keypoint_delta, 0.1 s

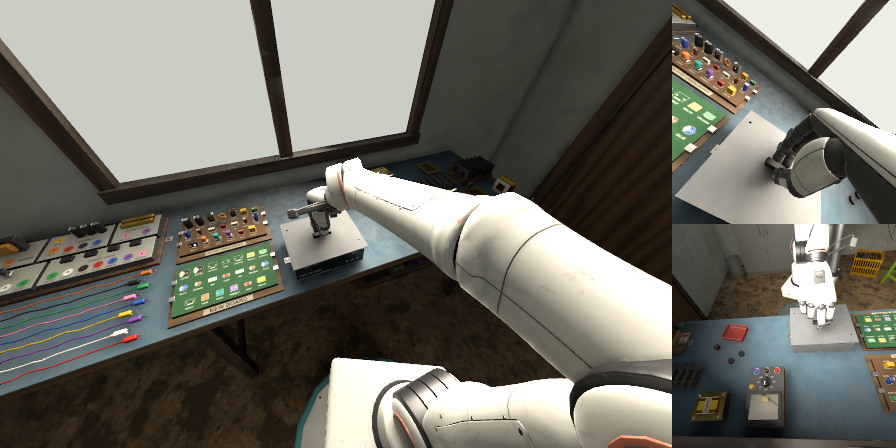R -45 509 472, -1 100 1, -35 -1 94, 8, tips 21 51 177, 33 80 178, 10 80 177, -15 61 79, -31 60 72. Base. Head 4 45. Camera 606, 0 71 70, 100 0 0

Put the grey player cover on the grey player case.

R500502499497499509503499493t503525491i497487495m498490495r500501500l501500500 E500500
